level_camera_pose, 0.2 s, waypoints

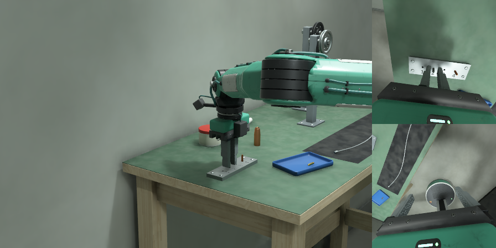R 764 288 1724, 0 100 0, 99 0 11, 110. L 106 570 1521, 0 100 -1, 66 1 75, 17. Camera 599, 0 29 96, 100 1 0
R691572681500600500599500511110 L526643630500600499566501575017

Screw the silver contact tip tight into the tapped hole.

L526641630500600499566501575017
